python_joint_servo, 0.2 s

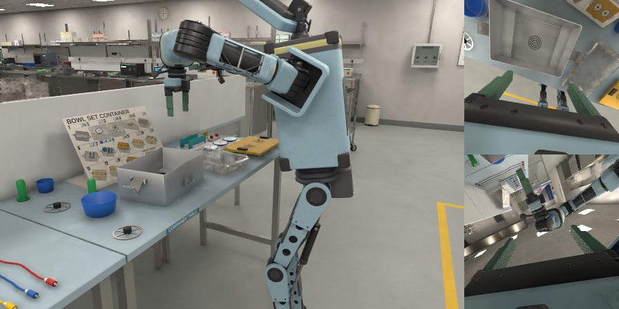R joints 108 48 -94 109 0 31 -74, 428 -17 459, -3 100 -5, -98 -2 18, 110. L joints 127 44 -111 107 108 -83 58, 432 218 303, 0 0 -100, 0 -100 0, 110. Torso joints 507. Base. Camera -169 1365 510, 31 -91 -28, -95 -32 1
right.servo_j([1.893, 0.833, -1.636, 1.897, 0.003, 0.539, -1.296])
right.gripper.move(0.110)
left.servo_j([2.223, 0.772, -1.938, 1.873, 1.886, -1.453, 1.021])
left.gripper.move(0.110)
torso.move(0.507)
base.move(0.000, 0.000, 0.000)

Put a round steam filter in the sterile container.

right.servo_j([1.822, 0.857, -1.595, 1.886, 0.234, 0.355, -1.187])
left.servo_j([2.222, 0.771, -1.938, 1.872, 1.886, -1.453, 1.020])
